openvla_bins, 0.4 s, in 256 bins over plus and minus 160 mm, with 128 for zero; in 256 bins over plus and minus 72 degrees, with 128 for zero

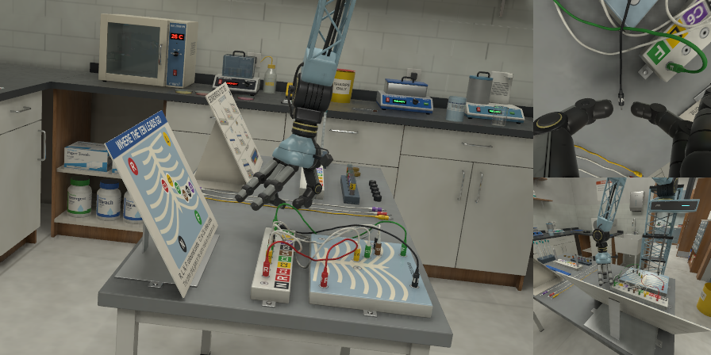R 53 71 1587, -19 97 16, -78 -5 -62, 24, tips 0 -25 158, 30 123 159, 0 23 160, -30 125 157. Camera 1298, 9 -97 -24

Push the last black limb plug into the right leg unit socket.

125 133 129 128 125 127 42 128 128 128 128 128 128 128 128 128 128 128 128
